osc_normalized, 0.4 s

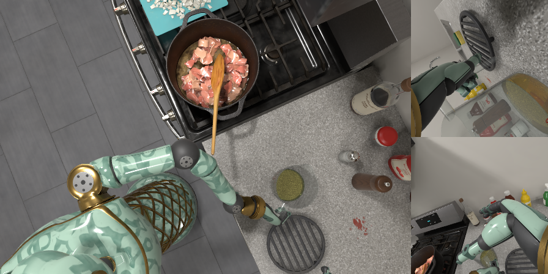R 428 -184 393, 20 92 -34, 97 -24 -8, 81, tips 13 -10 103, 18 89 104, 3 90 105. L 514 -99 77, 89 6 -45, 0 99 14, 0, tips 53 -81 66, 19 -39 54, 4 -40 50. Camera 352 97 1135, 2 8 -100, 91 -41 -2

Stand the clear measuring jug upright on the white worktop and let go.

[0.002, 0.001, 0.000, 0.000, 0.000, 0.000, -1.00, 0.000, 0.000, 0.000, 0.000, 0.000, 0.000, 0.000, 0.000, 0.000, -0.004, 0.007, 0.055, 0.000, 0.000, 0.000, 1.00, 0.000, 0.000, 0.000, -0.001, 0.005, -0.006, 0.000, 0.007, -0.013]
